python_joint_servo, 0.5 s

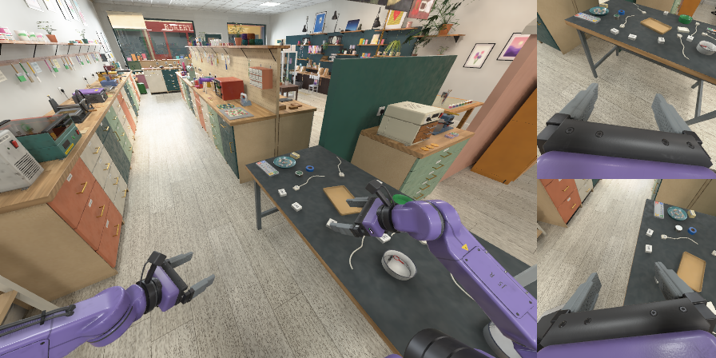R joints 135 129 65 144 58 79 -38, 411 -374 337, 75 21 -63, 46 -85 26, 94. L joints 121 59 38 135 9 16 68, 453 75 230, 49 -69 -53, -84 -53 -9, 94. Torso joints 781. Base. Camera 134 -29 752, 76 -27 -59, -34 -94 0
right.servo_j([2.348, 2.251, 1.133, 2.508, 1.011, 1.377, -0.669])
right.gripper.move(0.094)
left.servo_j([2.105, 1.034, 0.670, 2.353, 0.157, 0.284, 1.189])
left.gripper.move(0.094)
torso.move(0.781)
base.move(0.000, 0.000, 0.000)

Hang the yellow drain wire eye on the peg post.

right.servo_j([2.348, 2.255, 1.139, 2.515, 1.011, 1.381, -0.668])
left.servo_j([2.113, 1.042, 0.664, 2.362, 0.156, 0.286, 1.185])
base.move(0.064, -0.005, -0.151)
